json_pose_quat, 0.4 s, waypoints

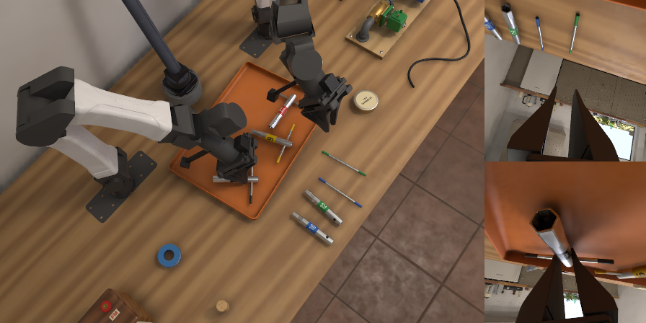R 296 -101 20, 60 22 -77, -60 76 -25, 16. L 397 91 118, 77 -7 -63, 0 99 -12, 22. Camera 583 -318 947, -31 25 -92, 77 64 -9
{"right": {"position": [0.296, -0.101, 0.020], "rotation": [0.336, -0.343, 0.877, -0.009], "gripper": 0.016}, "left": {"position": [0.397, 0.091, 0.118], "rotation": [0.425, -0.026, 0.903, -0.052], "gripper": 0.022}}

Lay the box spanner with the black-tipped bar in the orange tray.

{"right": {"position": [0.298, -0.103, 0.021], "rotation": [0.337, -0.339, 0.878, -0.015], "gripper": 0.031}, "left": {"position": [0.401, 0.088, 0.115], "rotation": [0.422, -0.025, 0.905, -0.049]}}
